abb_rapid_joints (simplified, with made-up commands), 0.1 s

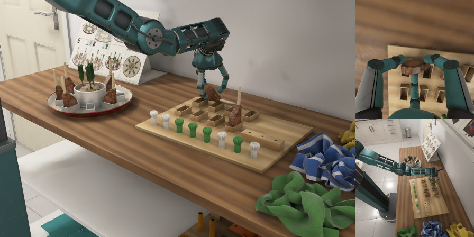R joints 8 49 43 43 -75 93, 688 -6 925, 21 2 -98, -34 -94 -9, 48, tips 0 -33 153, 28 16 153, -28 16 153. Torso joints 737. Base. Camera -402 -833 1415, 68 61 -40, 66 -75 -1
MoveAbsJ [8.1,48.7,42.9,43.5,-74.5,92.8], v10, fine, tool0;
g_MoveTo 48.2;
Set_thumb [0.0,-32.8,152.6];
Set_index [27.7,16.0,152.9];
Set_middle [-28.1,16.2,152.7];
Set_torso [736.7];
Set_base [0.0,0.0,0.0];

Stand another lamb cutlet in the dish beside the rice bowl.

MoveAbsJ [8.1,48.9,42.0,43.6,-74.0,92.3], v40, fine, tool0;
g_MoveTo 48.1;
Set_thumb [0.0,-32.5,153.2];
Set_index [27.7,16.0,152.8];
Set_middle [-28.2,16.2,152.7];
Set_base [0.1,0.0,0.0];
